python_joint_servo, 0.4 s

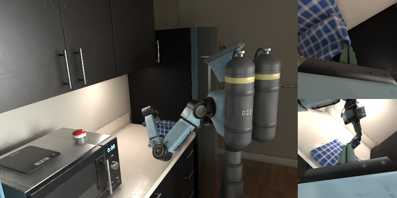R joints 88 1 -118 121 -21 -56 -114, 291 213 1070, 38 91 -17, 70 -16 70, 3. L joints -1 40 28 124 -102 82 110, 413 351 1077, 64 -52 -57, 76 30 58, 2. Torso joints 353. Camera -1141 861 1678, 93 -27 -26, -30 -95 -7
right.servo_j([1.542, 0.011, -2.059, 2.112, -0.360, -0.970, -1.988])
right.gripper.move(0.003)
left.servo_j([-0.015, 0.692, 0.480, 2.161, -1.784, 1.435, 1.921])
left.gripper.move(0.002)
torso.move(0.353)

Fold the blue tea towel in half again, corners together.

right.servo_j([1.540, 0.131, -1.907, 2.229, -0.284, -1.118, -1.901])
right.gripper.move(0.000)
left.servo_j([0.238, 0.720, 0.338, 2.176, -1.820, 1.423, 2.127])
left.gripper.move(0.000)
